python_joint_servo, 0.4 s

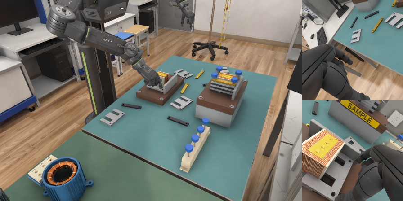R joints 83 62 -115 104 39 -33 78, 527 -265 64, 0 18 -98, 100 -1 0, 47, tips 13 -1 105, 13 80 105, 5 36 62, -8 34 55, -18 33 50. L joints 58 83 -69 125 65 -50 27, 452 291 182, 0 0 -100, -93 37 0, 47, tips 12 2 104, 13 -79 106, 5 -36 62, -8 -33 55, -18 -32 50. Torso joints 739. Base. Camera 998 -1030 617, -44 69 -58, 86 52 -3
right.servo_j([1.446, 1.083, -2.013, 1.819, 0.681, -0.579, 1.361])
right.gripper.move(0.047)
right.move_thumb(0.013, -0.001, 0.105)
right.move_index(0.013, 0.080, 0.105)
right.move_middle(0.005, 0.036, 0.062)
right.move_ring(-0.008, 0.034, 0.055)
right.move_little(-0.018, 0.033, 0.050)
left.servo_j([1.020, 1.443, -1.196, 2.185, 1.140, -0.875, 0.467])
left.gripper.move(0.047)
left.move_thumb(0.012, 0.002, 0.104)
left.move_index(0.013, -0.079, 0.106)
left.move_middle(0.005, -0.036, 0.062)
left.move_ring(-0.008, -0.033, 0.055)
left.move_little(-0.018, -0.032, 0.050)
torso.move(0.739)
base.move(0.000, 0.000, 0.000)

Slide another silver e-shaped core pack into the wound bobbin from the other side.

right.servo_j([1.394, 1.075, -2.007, 1.758, 0.654, -0.525, 1.361])
right.move_thumb(0.014, -0.002, 0.105)
right.move_middle(0.005, 0.037, 0.062)
right.move_ring(-0.008, 0.033, 0.055)
left.move_thumb(0.012, 0.001, 0.104)
left.move_ring(-0.008, -0.034, 0.055)
left.move_little(-0.018, -0.033, 0.050)
